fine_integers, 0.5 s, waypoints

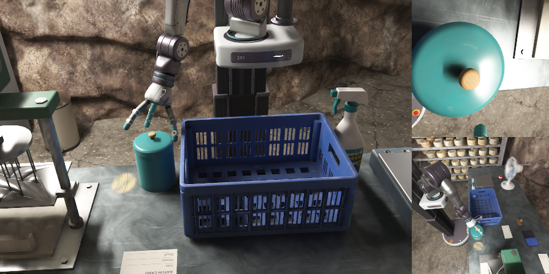R 389 -295 1025, 37 -33 -87, -39 -90 18, 119, tips 0 -74 120, 64 37 121, -64 37 121. Camera 1326 -152 1589, -84 1 -54, 3 100 -4
38912,-29521,102457,27533,-5106,6372,11930,0,-7379,12028,6434,3714,12059,-6431,3713,12061

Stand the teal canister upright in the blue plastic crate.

38961,-29036,95370,27648,-3310,6066,11930,0,-7371,12032,6465,3728,12043,-6462,3727,12045
